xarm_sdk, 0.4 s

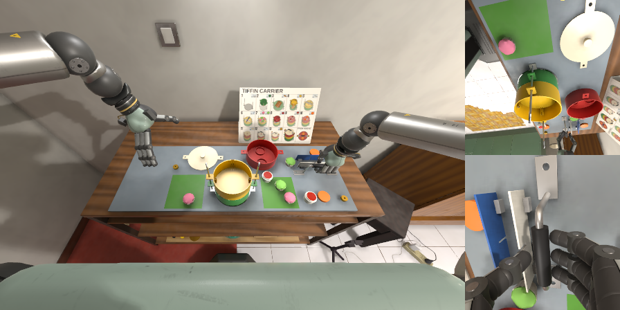R 545 -416 81, 20 0 -98, -98 1 -20, 21, tips 0 -22 145, 23 17 147, 0 17 147, -23 17 147. L 510 236 281, -4 -37 -93, 97 -25 6, 126, tips 0 98 129, 23 -97 132, 0 -97 132, -23 -97 132. Base. Head 0 52. Camera 130 -1 696, 61 0 -79, 0 -100 0
right.set_servo_cartesian([545.0, -415.9, 81.4, -168.2, 0.0, -90.5])
right.set_gripper_position(140)
right.move_thumb(0.0, -21.6, 144.6)
right.move_index(23.0, 16.8, 146.7)
right.move_middle(0.0, 16.9, 146.6)
right.move_ring(-23.0, 16.7, 146.6)
left.set_servo_cartesian([510.4, 235.7, 280.9, 176.5, 21.7, 74.2])
left.set_gripper_position(850)
left.move_thumb(0.0, 98.1, 129.0)
left.move_index(23.0, -96.6, 132.2)
left.move_middle(0.0, -96.8, 132.2)
left.move_ring(-23.0, -96.8, 132.1)
base.move(0.0, 0.0, 0.0)
head.move(-0.1, 52.0)

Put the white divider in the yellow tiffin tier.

right.set_gripper_position(3)
right.move_thumb(0.0, -16.5, 144.6)
right.move_index(23.0, 10.4, 146.7)
right.move_middle(0.0, 10.5, 146.6)
right.move_ring(-23.0, 10.3, 146.6)
left.move_thumb(0.0, 98.0, 129.1)
left.move_index(23.0, -96.2, 131.6)
left.move_middle(0.0, -96.9, 131.7)
left.move_ring(-23.0, -97.5, 131.5)
head.move(0.0, 52.0)
